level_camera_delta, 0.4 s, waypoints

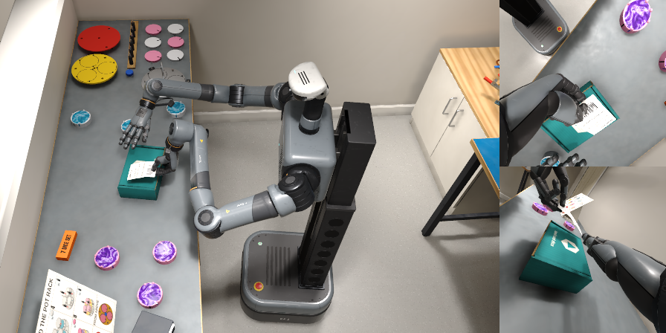R -368 1474 1273, -12 94 -31, -35 -33 -87, 28, tips 59 103 74, 33 143 97, 6 153 102, -22 144 97. L -290 1406 1080, -86 51 1, -51 -85 10, 0, tips 21 -52 117, 25 -64 125, 6 -62 125, -13 -40 67. Base. Camera 2408, 4 79 62, 100 -5 0

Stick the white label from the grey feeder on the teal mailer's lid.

R500500502501501500501t500500500i500499501m500500500r500500500 L496510564500504496500t501498498i500503499m500501500r500499500 B500500499
